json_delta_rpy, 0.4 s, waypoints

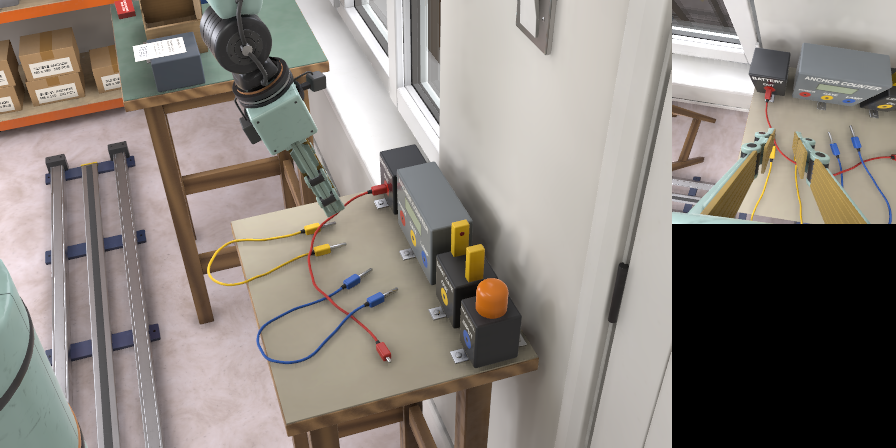R 403 -559 894, 2 -32 -95, -100 -3 -1, 36. Camera -681 -359 1758, 75 -15 -65, -25 -97 -7

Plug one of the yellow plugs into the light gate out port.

{"arm": {"position": {"x": -37.0, "y": 48.6, "z": -15.2}, "rotation": {"roll": 1.8, "pitch": 0.9, "yaw": 0.8}}}
